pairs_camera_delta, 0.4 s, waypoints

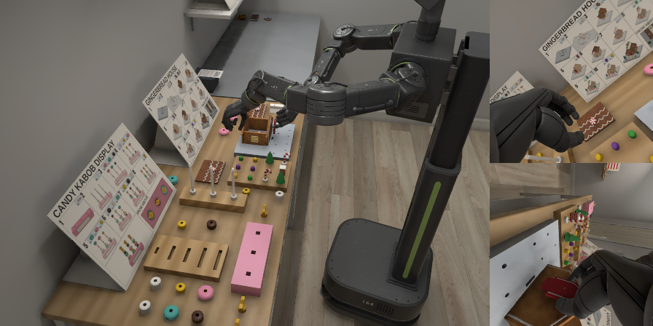R 122 -154 1615, -77 39 51, -20 61 -77, 18, tips 13 18 104, 13 60 105, 5 38 52, -9 36 47, -18 35 42. L -31 -121 1403, 1 79 62, 99 10 -14, 17, tips 13 -25 104, 20 -55 105, 5 -54 105, -8 -34 56, -18 -33 50. Base. Camera 969, -1 -79 -62

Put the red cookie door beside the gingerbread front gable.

R: position x=+1 y=+13 z=+10 grip=-15 thumb thumb_x=+1 thumb_y=+15 thumb_z=-3 index index_x=+2 index_y=-15 index_z=-3 middle middle_x=+0 middle_y=+0 middle_z=+0 ring ring_x=+0 ring_y=-1 ring_z=+0 little little_x=+0 little_y=+0 little_z=+0 | L: position x=+0 y=+0 z=+0 grip=+1 thumb thumb_x=+0 thumb_y=+0 thumb_z=+0 middle middle_x=+0 middle_y=+0 middle_z=+0 ring ring_x=+0 ring_y=+0 ring_z=+0 little little_x=+1 little_y=+0 little_z=+1 | base forward=+0 left=+0 turn_left=+0.0
